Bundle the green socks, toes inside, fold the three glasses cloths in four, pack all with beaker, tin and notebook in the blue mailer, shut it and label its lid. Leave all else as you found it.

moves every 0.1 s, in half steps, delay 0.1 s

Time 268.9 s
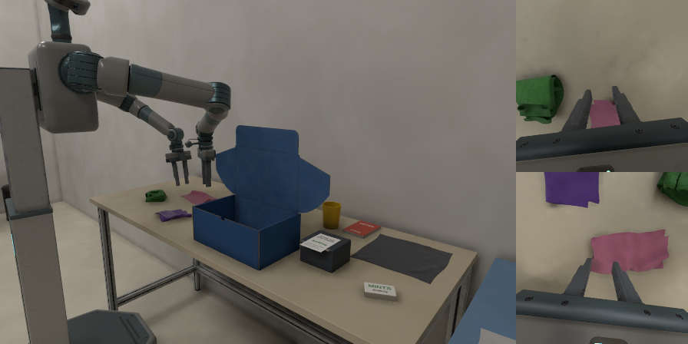C513 R439607645500600500462500593043e463503571 L401620692512599489577498564044e323509720

R492482485500528500500e505490493 L520494503506542499500
R494482485500530500500e505490493 L520496501506542499500
R494482483500530500500e505490491 L520496503506542499500
R494482483500530500500 L520498503506540499500
R492482483500528500500 L520496501507540497500
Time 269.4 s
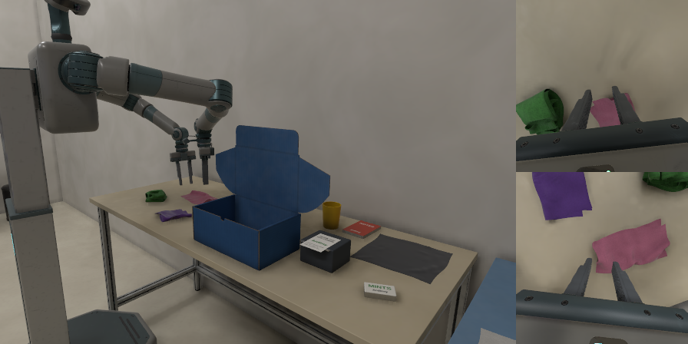C513 R438604642501600500484500599043e464501568 L405619693509599490593495536044e329508718

R490482482500528500500 L518496501507540497500
R492480483500528500500 L518496501506542499500
R493478481500530500500 L518496501506542499497
R493478481500532500500 L520498499506542499500
R491478480500534502500 L518500499506540499500
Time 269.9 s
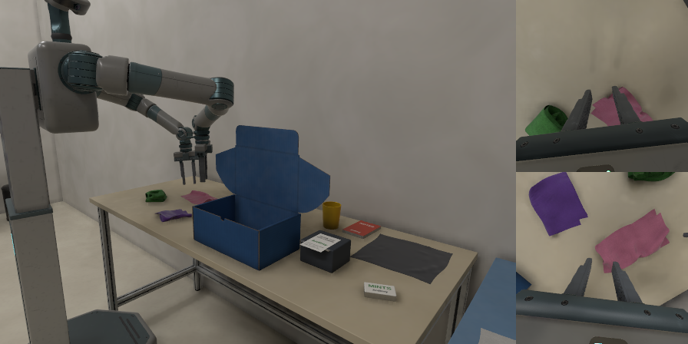C513 R437599638501600500507500600043e466499565 L410619694507599492600493504041e334508716

R491476480500536500500 L519502495504540499500
R489474478500536500500 L517504496504540499500e528502486
R489474478500536500500e506486489 L517506494504542499500e531502484
R487474478500536500500 L517506494504542499500
R487472476500538500500 L517508494504540499500
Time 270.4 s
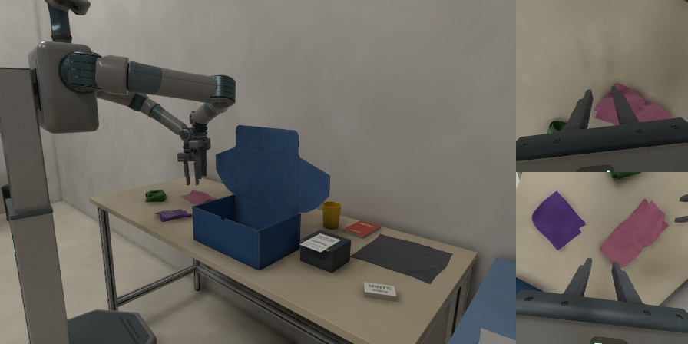C513 R435594634500600500534499594043e468496561 L414620693506600493596493472041e339508713

R487472476500538500500 L517512494504540499500
R487470476498538502500 L517512494504540499500
R487472478498538502500 L517512494504542499500
R489472478500536500500 L515510494504540499500
R489476480500532500500 L513510494504536499500
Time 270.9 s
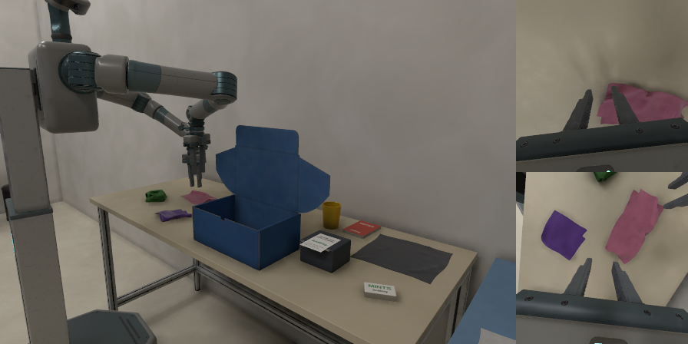C513 R432588630500600500560500580043e469494557 L418623692504600494582493443041e344511710

R490480482500526500500 L511508495504528499500
R492486489500518500500 L509504495502520498500
R495492493500510500500
L500498500500504500500
hold
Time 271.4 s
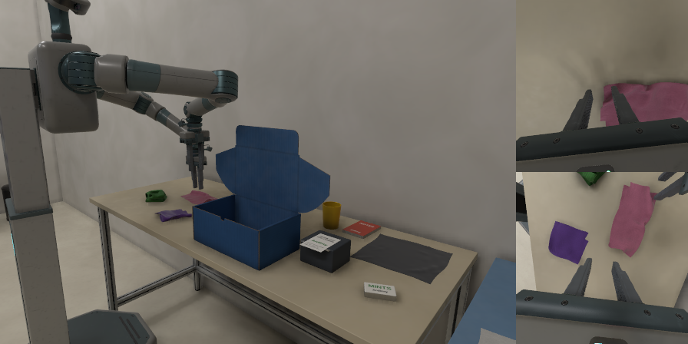C513 R431585627500600500572500569043e470493555 L421625692504600496571494429041e346512708

R498498498
L498498498
hold
L501504494500502500500
L501510492500504500495
L504518488500508498500e518510486
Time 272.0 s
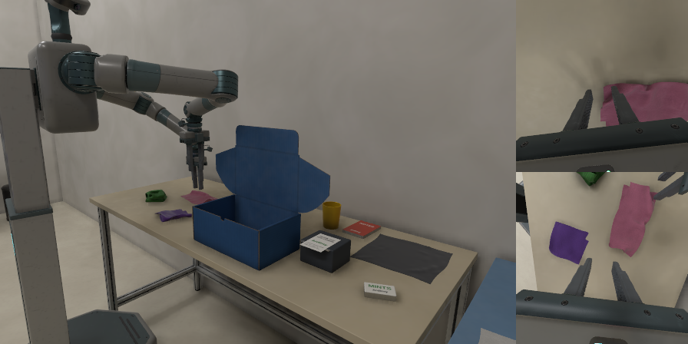C513 R431585627500600500572500569043e470493555 L421626691504600495570494428036e347513708

L506522485502510498500e519516482
L506520487e519518482
L504516488500506500500e514518484
Le505512491
L499502496500502500497
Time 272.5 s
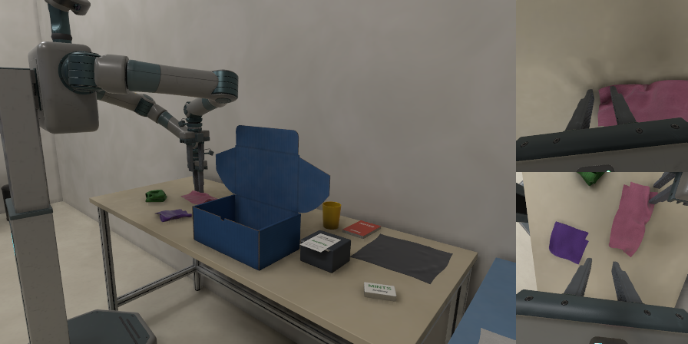C513 R431585627500600500572500569043e470493555 L422630689504600495566494425036e349515705

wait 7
L498498500
hold
L496498499
hold
hold
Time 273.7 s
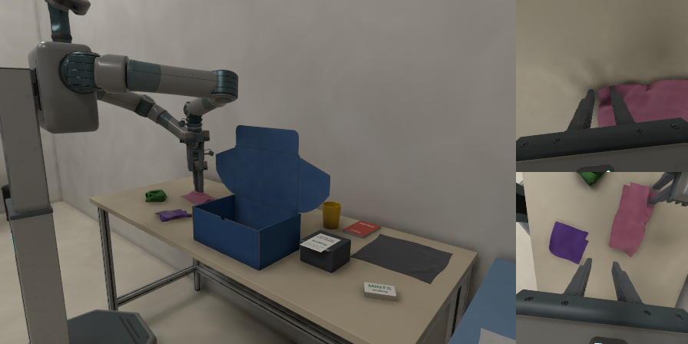C513 R431585627500600500572500569043e470494555 L422630689504600496565494425033e349515705

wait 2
L498500500
L498504500
L498506498
L500506498
hold
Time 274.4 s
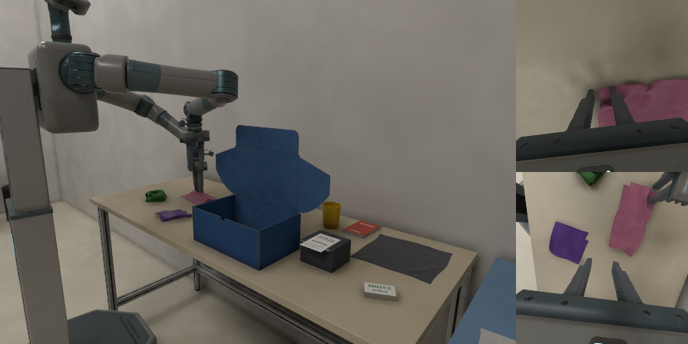C513 R431585627500600500572500569043e470493555 L422631689504600496565494425033e349516705

L500506498500500498497
L501504496498500498500
L503504494498500498496
L503504492496500497500
L505502491497500495496
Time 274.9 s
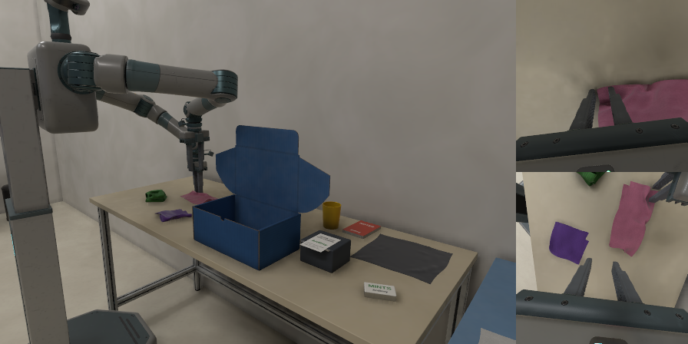C513 R431585627500600500572500569043e470494555 L422631690503600496566495425028e350516705

L506502489
L506502489497502495496
L506502487
L506502489496500497494
L506502489
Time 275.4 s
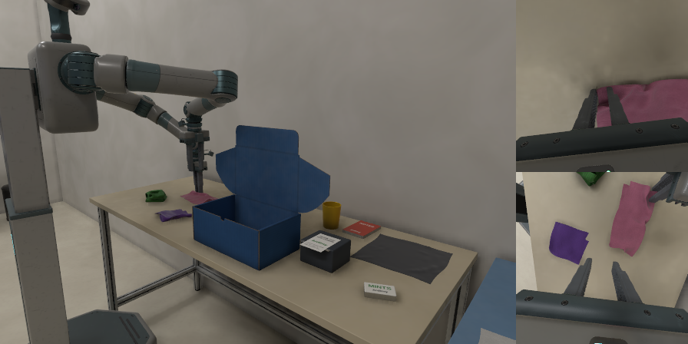C513 R431585627500600500572500569043e470494555 L422631689505600495565493424017e349516705

L506502489496500497497
hold
L503502490499500496496
hold
L501502492498500498497
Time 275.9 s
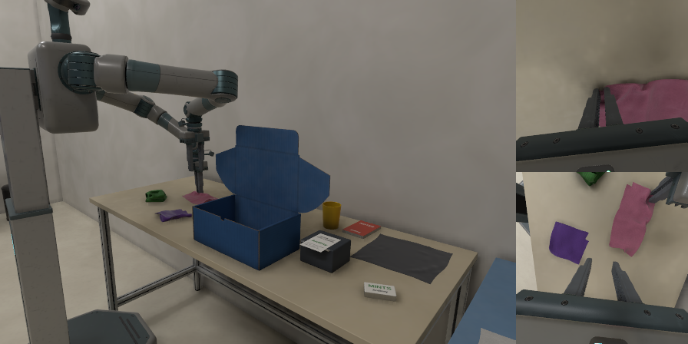C513 R431585627500600500572500569043e470494555 L423631688506600494565492425011e349517705

hold
L501502494498500500495
hold
L499504496
L496504497
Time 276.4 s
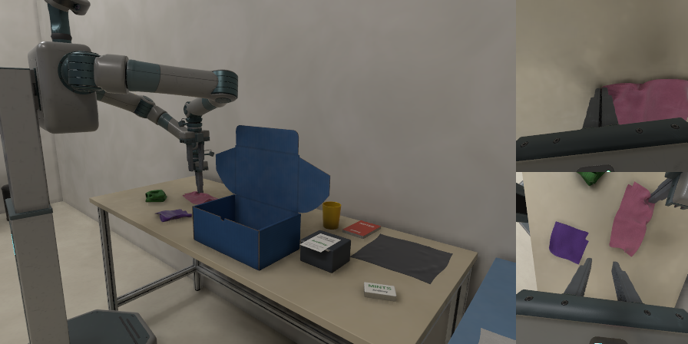C513 R431585627500600500572500569043e470494555 L424631687507600493565490425002e349517705

hold
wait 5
L496482497500498500500
L494464497502496500500
L496432497504494503500
L495408495503492505500
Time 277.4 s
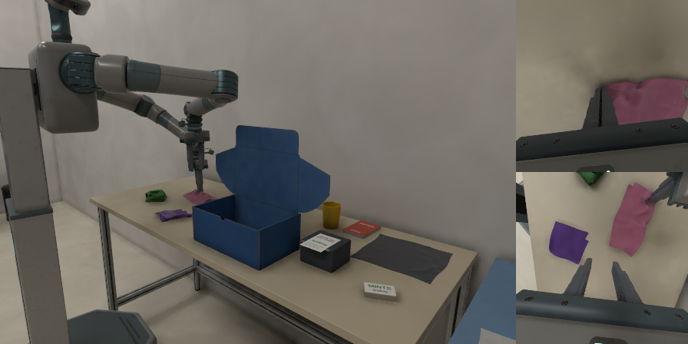C513 R431585627500600500572500569043e470494555 L424626686507600494567491426002e348513707

L493396493503486507500e501430518
L491396493503480507500
L489404492503472507500
L487410492503466505500
L485414492501462504500
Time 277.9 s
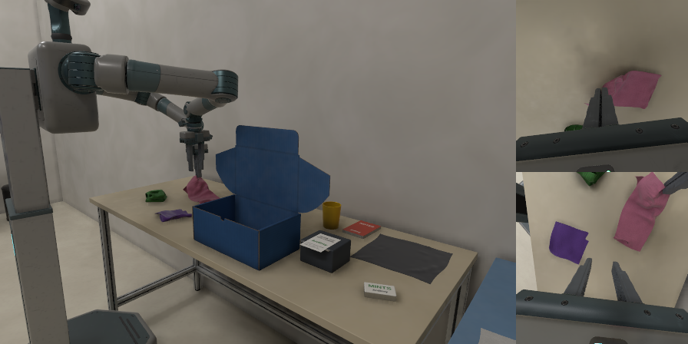C513 R431585627500600500572500569043e470493555 L422604685504600497579495438002e347498711

L483418490501460504500e492446511
L482424487501460504500
L480430487501460504500
L480436487501460504500
L481440489501460504500
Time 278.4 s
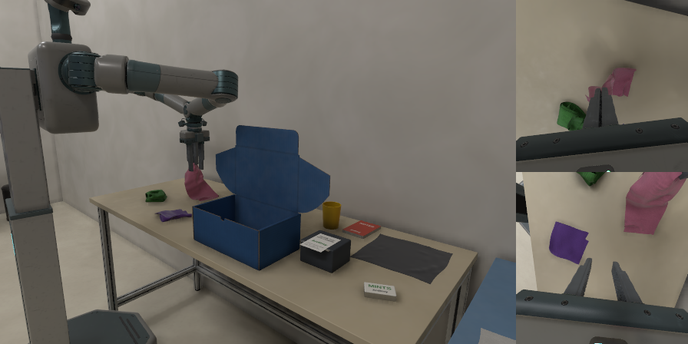C513 R431585627500600500572500569043e470494555 L419587683502600499594498465002e345487714

L481448489502458502500
L481456489500458502500
L481462489500460502500
L481464491500460502500e493476503
L479468491500460500500
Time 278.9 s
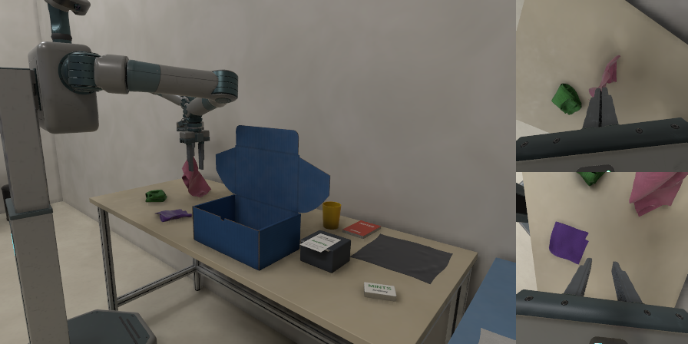C513 R431585627500600500572500569043e470494555 L415577681500600500600500497002e342481715

L479470495500460500500
L477472495500460500500
L476474497500460500500
L476474497500460502500
L476476499500460502500
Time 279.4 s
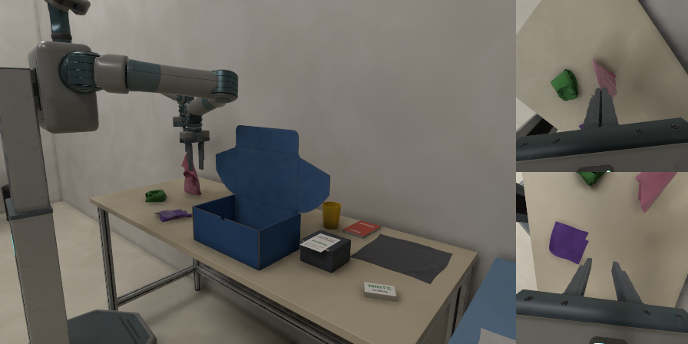C513 R431585627500600500572500569043e470493555 L410571680500600500596499528002e338477717

L476476497500460500500
L476476497500460500500e487484504
L478476497500462500500e487482504
L480478497500464502500
L484482498500472500500
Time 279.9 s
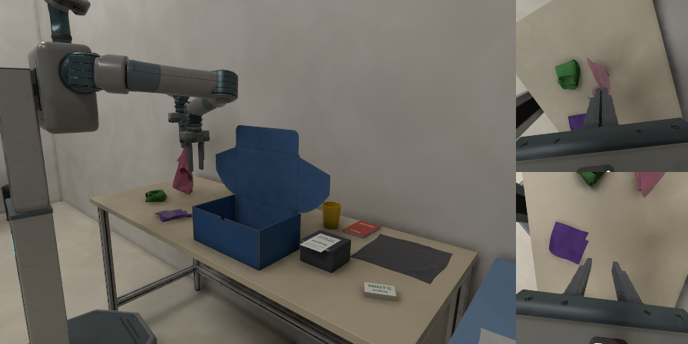C513 R431585627500600500572500569043e470493555 L406566680500600500583500555002e334473718

L488486496500480500500
L492492497500488500500
hold
hold
hold
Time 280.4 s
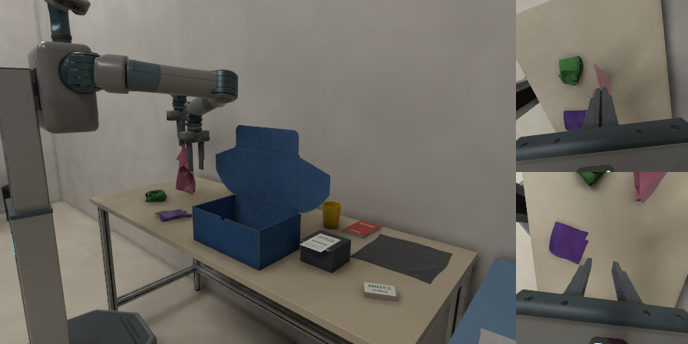C513 R431585627500600500572500569043e470494555 L404565680500600500578500563002e333472719

hold
hold
hold
hold
hold
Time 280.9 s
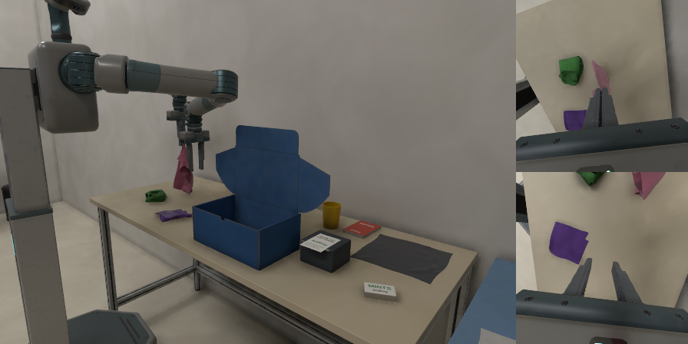C513 R431585627500600500572500569043e470494555 L404565679500600500578500563002e333472719

hold
hold
hold
hold
hold
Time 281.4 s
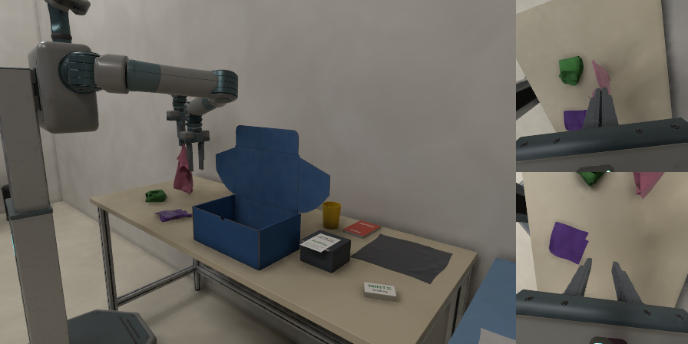C513 R431585627500600500572500569043e470493555 L404565679500600500578500563002e333473719

hold
hold
hold
hold
hold
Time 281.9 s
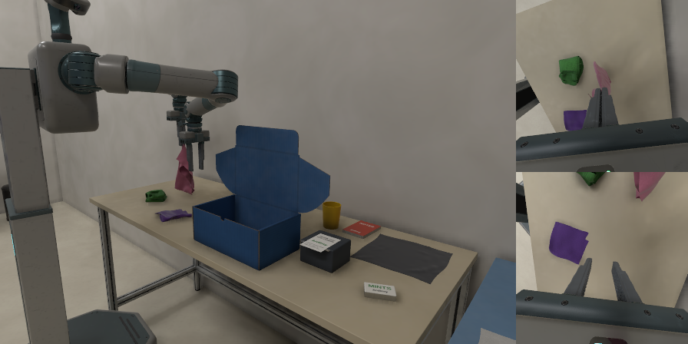C513 R431585627500600500572500569043e470493555 L404565679500600500578500563002e333473719

hold
hold
hold
hold
hold
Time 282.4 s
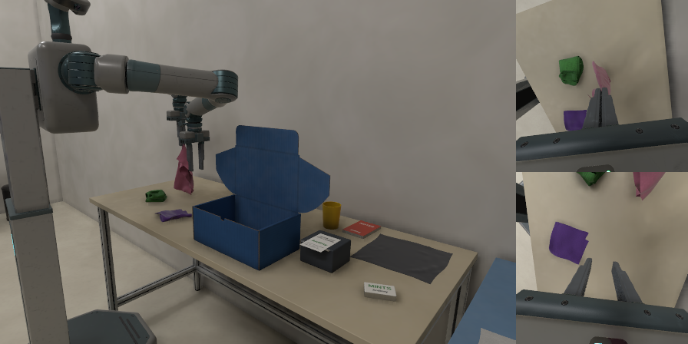C513 R431585627500600500572500569043e470494555 L404565679500600500578500563002e333473719

hold
hold
hold
hold
hold
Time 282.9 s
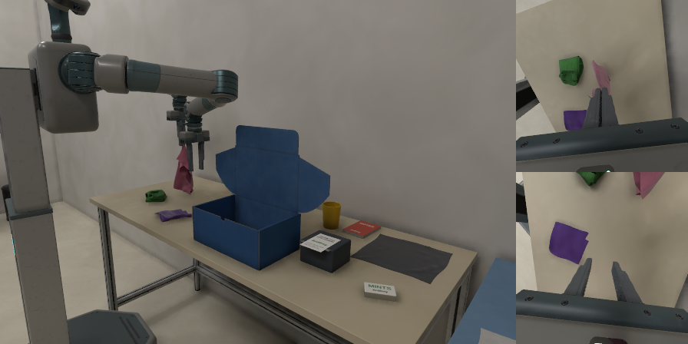C513 R431585627500600500572500569043e470494555 L404565679500600500578500563002e333473719

hold
hold
hold
hold
hold
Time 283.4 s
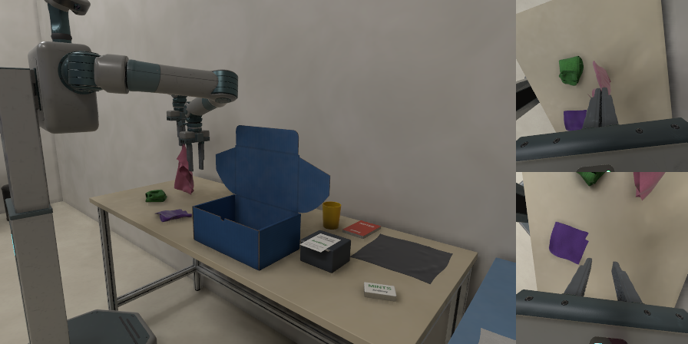C513 R431585627500600500572500569043e470494555 L404565679500600500578500563002e333473719

hold
hold
R493496505503500505504
R488494514509502509512
R480494527516504514500
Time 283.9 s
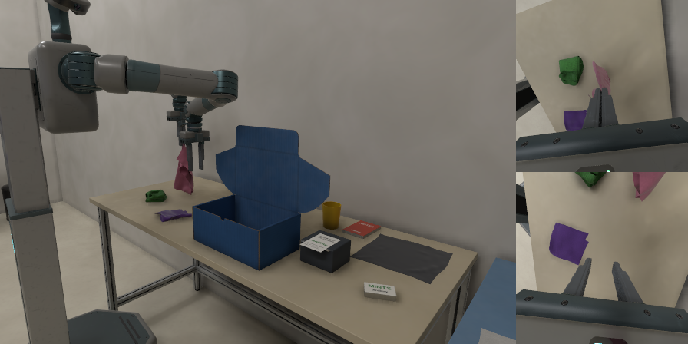C513 R430585628498600502572500569055e470494554 L404565679500600500578500563002e333473719

R474494537523504520508
R472492542527504522500
R471488544529504524508
R469488546531504527500
R469488546531506527509
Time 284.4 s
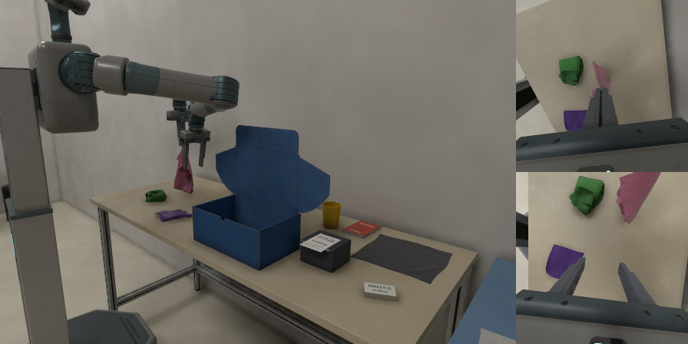C513 R424583637481596521574500567071e471500547 L404565679500600500578500563002e333473719

R469488546531506525500
R471486546529506524507
R474486543527504524500
R476486539525504522500e495534479
R479490531522504517500e494530485
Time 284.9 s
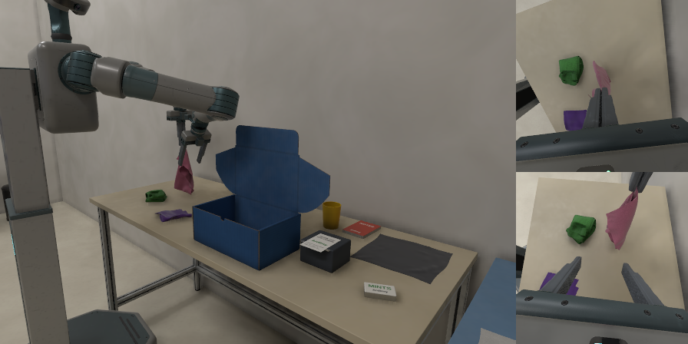C513 R418581648465584541577500564087e470509541 L404565679500600500578500563002e333473719

R485492522516502512500e495522489
R490496511509502507500
R495496503504500503503
hold
hold
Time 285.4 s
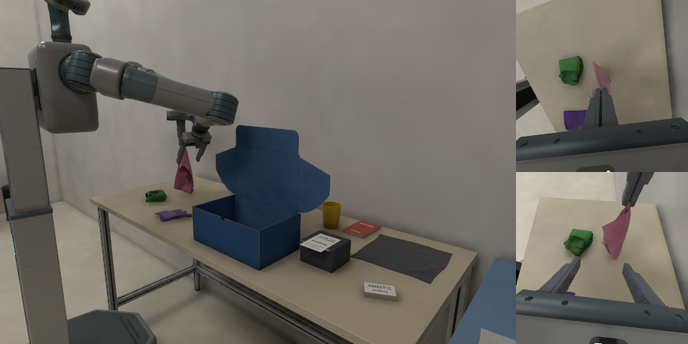C513 R417580651461579547578500563090e470512539 L404565679500600500578500563002e333473719

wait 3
R496498499
hold
R494500499
R496500499
hold
hold
R504496484496500497497 L501496496500494500500
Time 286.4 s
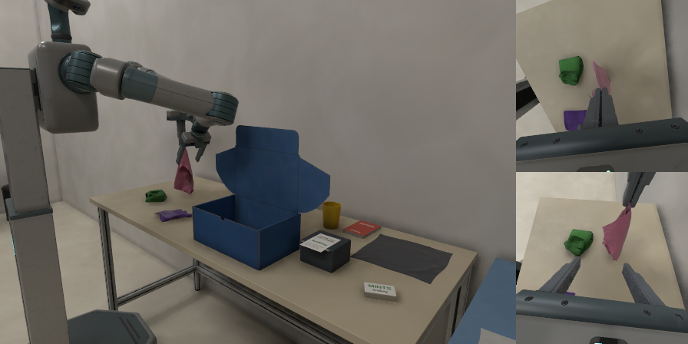C513 R416580651461579547578500563090e470512539 L404565679500600500578500563002e333473719

R511494465493500493490 L503496492500488500500
R521490438488502488500 L510496487500478500500
R526488417482502485493 L515496482500470500500
R532488404478500483500 L517496478500464498500
R532488404476500482495 L518496476500464498500
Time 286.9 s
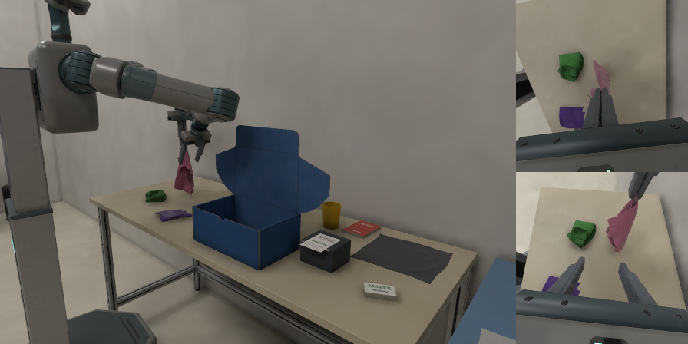C513 R420579640468585541578500562073e472506532 L406565677500600500568500573002e336473718

R529490413478500483500e509456469 L518498476500462498500e526498486
R523494425480500485500e507462477 L520498477500462500500
R518500434484500488500e505470479 L522498473500460500500
R517500442487500492495e501484478 L525498469500460500500
R514500447489498492500e501488476 L527498466500458500500
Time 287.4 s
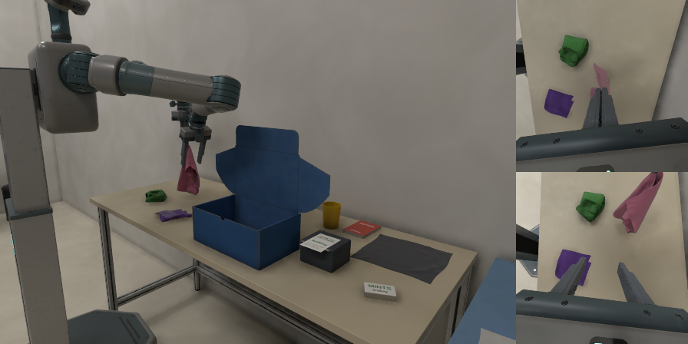C513 R427578622478593528578500562063e473498525 L411564672500600500543500590002e343472714

R513500451491498493500e501488478 L528500462500458500500
R511500453491500493500 L530500460500458500500
R509500455491500493495 L530500460500458498500
R508500459491500493500 L532498460500460498500
R508500461491500493500 L530500460500460498500
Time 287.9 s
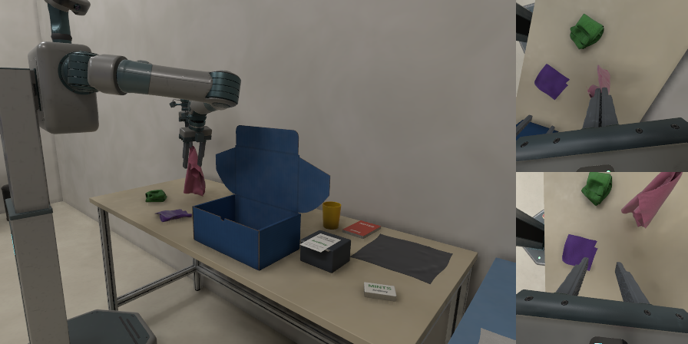C513 R430578611483596522578500563058e473496520 L419565664500600501512499599002e352472708

R509500463491500493500 L528500462498458500500
R507500463491500493495 L527500464498458500500e539502471
R505500464491500493500 L525500467500458500500
R503500466491500493500 L522500471500458498500
R503500468491500493500 L516502474500458498500
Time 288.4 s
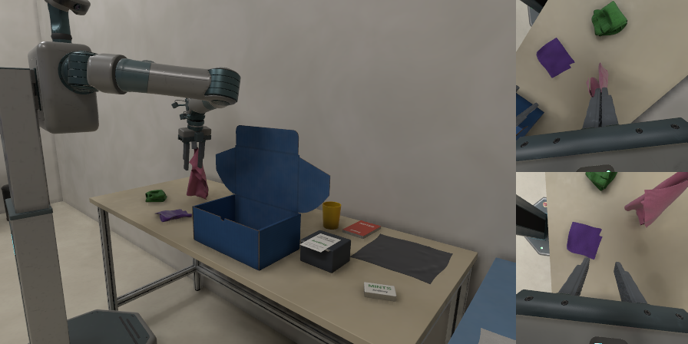C513 R432578603489598515578499563053e473494517 L426565655500600500480500598002e360472702

R503500468491500493497 L513504482500460498500
R501500468491500493500 L506508489500460500500
R499502467491500495500 L501516496500460500500
R496504469491500495500 L490542503500458500500e504524499
R494506473493500495500 L480568511498460500500e497536506
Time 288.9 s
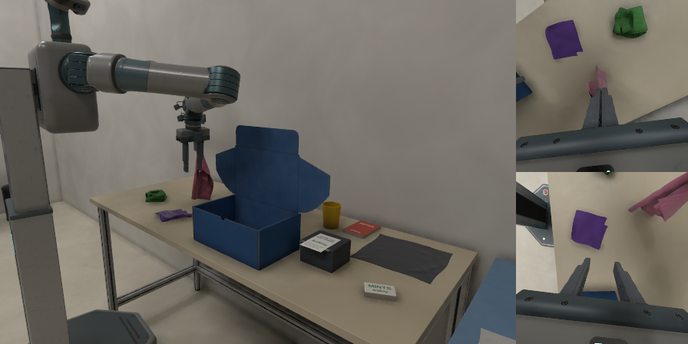C513 R433579596493599509578500563050e473493515 L428568652500600501450499587002e363475700

R494504483 L471578520496472497500e483546518
L465574531495488495500
L458564542495496495500
L450560551495500495500
L445556557495500495500
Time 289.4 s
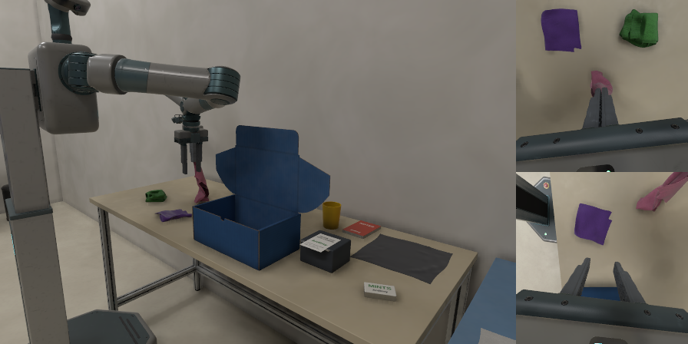C513 R433580593495600506578500563050e473494515 L422584658502600498437503578002e355484707

L443556558493500495500
L445556557493500493500e431534541
R498500500 L448558553493500493500
L450560549493500493500
L451562547491500493500
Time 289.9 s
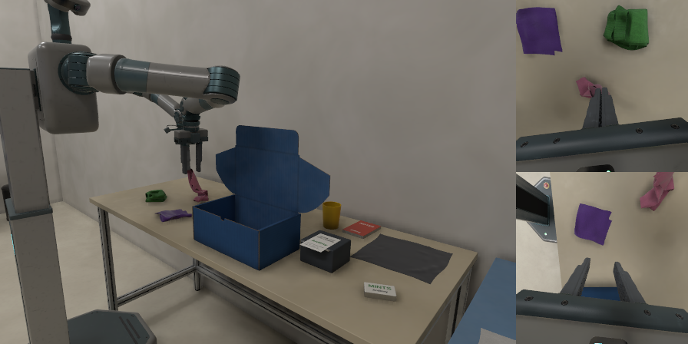C513 R433580593495600506578500563050e473494515 L410597671506600492438510578002e339492716

L453560548491500493500
L451560547491500493500
L451562545491500493500
L451562545491500493500e435538515
L449560543491500491500e440536511
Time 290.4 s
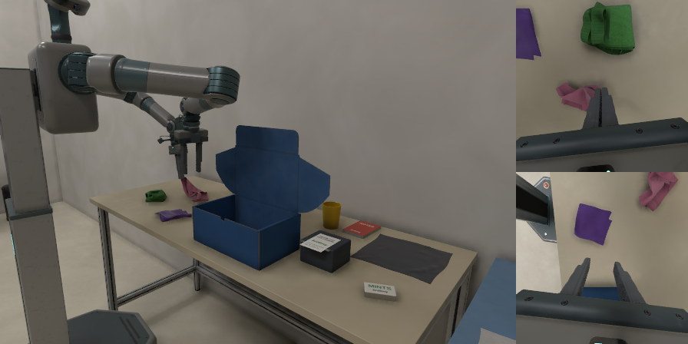C513 R433580593495600506578500563050e473494515 L399611681511598485439519577002e323502721

L448560541491498491500
L448556537489498490500
L453552534491500493500
L462540527493500493500
L473528518495500495500
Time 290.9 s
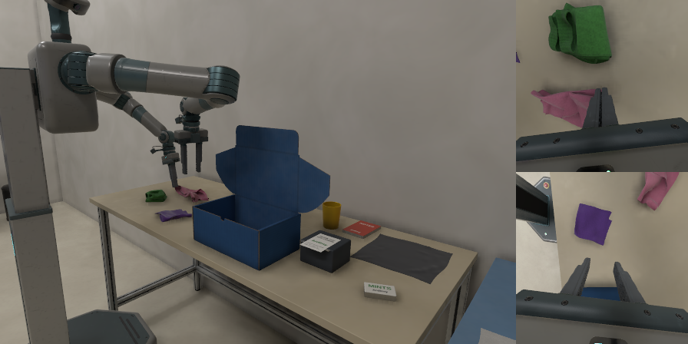C513 R433580593495600506578500563050e473493515 L389624690518596478440528575002e310509723

L484514510
hold
hold
hold
hold
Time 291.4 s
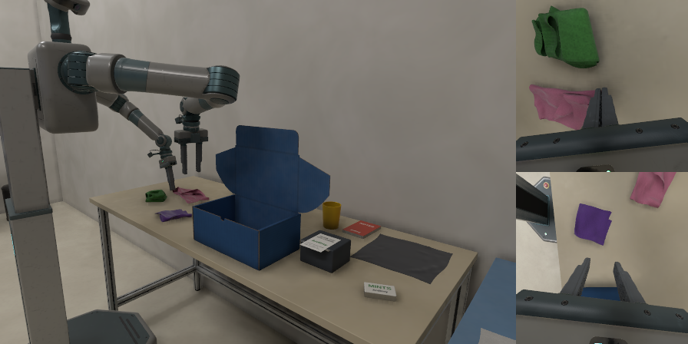C513 R433580593495600506578500563050e473493515 L386627692519595476440531574002e307510723

hold
L498500500500500500512
L496504501500500500524
L495504503
L493500503
L493498503
